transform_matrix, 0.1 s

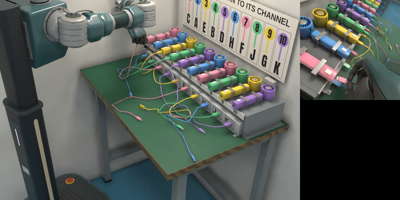R 607 12 116, 30 17 -94, -27 -93 -25, 0, tips 17 39 107, 20 53 109, 7 46 62, -10 43 55, -22 42 51. Base. Camera -665 -1125 892, 64 54 -55, 65 -76 0
matrix: 0.917 -0.269 0.296 0.607 -0.328 -0.929 0.170 0.012 0.229 -0.253 -0.940 0.116; gripper: 0.000; thumb: 0.017 0.039 0.107; index: 0.020 0.053 0.109; middle: 0.007 0.046 0.062; ring: -0.010 0.043 0.055; little: -0.022 0.042 0.051
base: 0.000 0.000 0.000

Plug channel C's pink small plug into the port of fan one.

matrix: 0.916 -0.269 0.296 0.611 -0.328 -0.929 0.170 0.011 0.230 -0.253 -0.940 0.116; thumb: 0.018 0.050 0.100; index: 0.021 0.042 0.102; little: -0.021 0.042 0.051
